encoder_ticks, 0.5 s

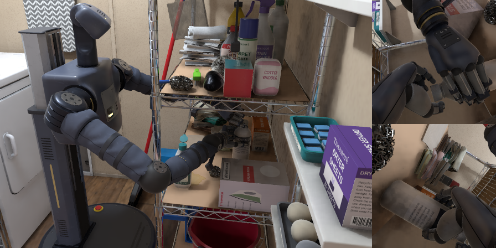R joints 62 16 -81 83 -110 11 88, 613 156 742, 85 46 -24, -49 87 -7, 63, tips 15 10 125, 21 88 126, 3 88 125, -12 87 121, -27 85 110. L joints 48 45 -47 117 33 -56 -32, 615 159 823, 81 25 -53, -29 96 0, 28, tips 15 -17 124, 15 -77 126, 6 -43 74, -10 -41 66, -22 -39 59. Torso joints 484. Camera 551 -1037 1347, -13 90 -41, 99 15 1
2749,2228,1129,2989,796,2171,3047,63,15,10,125,21,88,126,3,88,125,-12,87,121,-27,85,110,2596,2559,1518,3383,2420,1407,1678,28,15,-17,124,15,-77,126,6,-43,74,-10,-41,66,-22,-39,59,484

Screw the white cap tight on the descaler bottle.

2748,2227,1129,2989,797,2171,3048,48,17,50,115,20,67,124,3,75,123,-12,82,122,-28,86,110,2614,2367,1480,3352,2083,1063,1904,28,16,-16,124,15,-77,126,6,-43,74,-10,-41,66,-21,-39,59,484
